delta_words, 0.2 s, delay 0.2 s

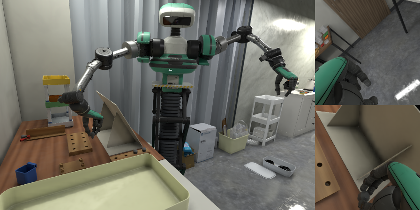R -305 354 781, -1 100 -1, 46 1 89, 14, tips 15 32 124, 24 61 125, 6 61 125, -10 43 56, -22 42 51. L 649 135 867, -1 100 0, -42 0 91, 11, tips 15 -28 124, 16 -65 125, 6 -43 74, -10 -41 66, -21 -39 60. Base. Camera 479, 1 25 97, 100 -4 0

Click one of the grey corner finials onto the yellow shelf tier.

R left 95 up 38 away 27 ccw 16 close 14t502515495i498493497m500493497r500500500l501499501 L right 0 open 1i500500500m500500500r500500500l500500500
